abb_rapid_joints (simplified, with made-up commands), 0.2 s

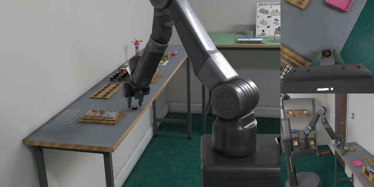R joints 38 47 101 -62 15 -93, 462 -417 25, 19 -43 -88, -92 -40 1, 40. Torso joints 414. Base. Camera 192 1225 622, 14 -94 -31, -99 -13 -5
MoveAbsJ [38.0,47.1,100.6,-62.1,14.9,-93.5], v10, fine, tool0;
g_MoveTo 40.1;
Set_torso [413.7];
Set_base [0.0,0.0,0.0];

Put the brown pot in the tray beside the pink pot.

MoveAbsJ [38.3,47.5,100.5,-63.7,14.5,-92.2], v40, fine, tool0;
